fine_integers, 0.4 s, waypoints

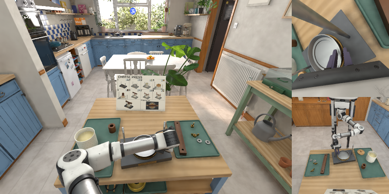R 729 9 57, 44 24 -87, -7 -95 -31, 19. Base. Camera 259 12 690, 84 11 -53, 13 -99 0
72904,915,5741,-27790,2027,-6246,1866,0,0,0

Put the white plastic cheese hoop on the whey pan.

72916,919,6548,-27772,2053,-6149,3056,-44,-48,-1
